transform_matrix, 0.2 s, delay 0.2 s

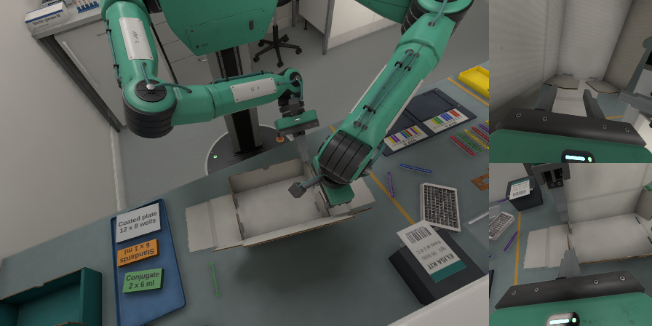R 505 115 88, 76 1 -65, 1 -100 0, 0. L 630 118 93, -16 0 -99, -99 -1 16, 52. Base. Camera 898 -64 689, -58 1 -81, 22 96 -14
right matrix: 0.649 0.015 0.761 0.505 0.009 -1.000 0.012 0.115 0.761 0.000 -0.649 0.088; gripper: 0.000
left matrix: 0.013 -0.987 -0.160 0.630 -1.000 -0.014 0.004 0.118 -0.006 0.160 -0.987 0.093; gripper: 0.052
base: 0.000 0.000 0.000

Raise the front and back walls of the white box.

right matrix: 0.615 0.015 0.788 0.532 0.011 -1.000 0.010 0.112 0.788 0.003 -0.615 0.076
left matrix: 0.006 -0.993 -0.122 0.597 -1.000 -0.006 0.001 0.118 -0.001 0.122 -0.993 0.081; gripper: 0.049
